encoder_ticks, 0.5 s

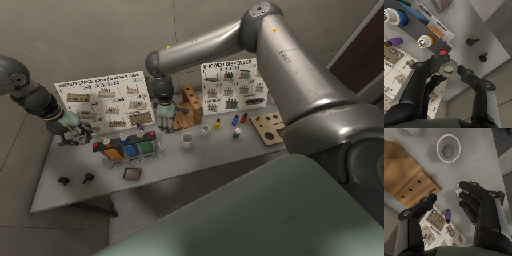R joints 100 22 -117 92 -67 9 18, 551 -123 168, -1 0 -100, -77 63 0, 44, tips 0 -32 145, 23 30 147, 0 30 147, -23 30 147. L joints 104 33 -116 86 -73 12 77, 595 233 219, 1 0 -100, -42 91 0, 31, tips 0 26 144, 23 -5 146, 0 -22 146, -23 -7 146. Torso joints 828. Base. Head -26 55. Camera 122 -30 743, 51 -25 -82, -43 -90 0
3185,2302,716,3092,1290,2145,2257,44,0,-32,145,23,30,147,0,30,147,-23,30,147,3230,2429,733,3027,1222,2187,2919,31,0,26,144,23,-5,146,0,-22,146,-23,-7,146,828,0,0,2048,1757,2673

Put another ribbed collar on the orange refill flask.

3185,2302,716,3091,1290,2145,2257,44,0,-32,145,23,30,147,0,30,147,-23,31,147,3273,2379,724,3065,1226,2221,3424,16,0,11,139,23,3,143,0,-15,144,-23,0,143,828,0,0,2048,1758,2673
